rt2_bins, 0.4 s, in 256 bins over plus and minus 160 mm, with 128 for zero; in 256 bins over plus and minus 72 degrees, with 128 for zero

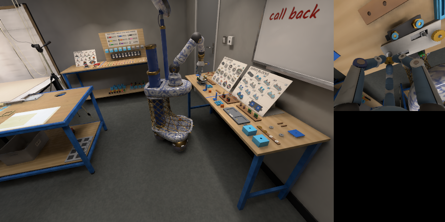R 313 322 831, -4 0 -100, -55 -83 2, 16, tips 0 -17 145, 14 8 145, -13 8 145. Base. Camera 325 -1431 1392, -22 82 -53, 97 21 -9

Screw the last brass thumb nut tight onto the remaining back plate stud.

0 134 120 135 127 129 128 254 127 127 129 129 129 129 126 128 129 128 128 128
